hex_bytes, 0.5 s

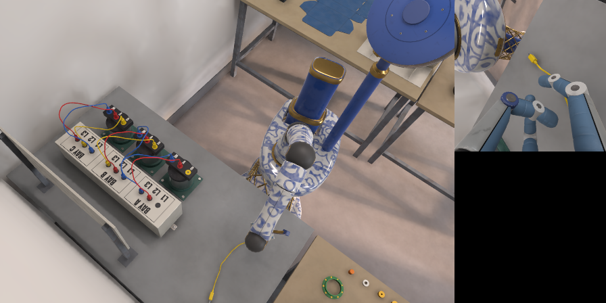R 278 1371 427, 33 80 50, -45 60 -67, 34, tips 0 28 102, 20 11 147, -20 11 146. Base. Camera 1488, 7 87 48, 100 -8 0

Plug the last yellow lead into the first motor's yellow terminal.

8F7893B7797F72B700C3E800800800800800800800800800800800800
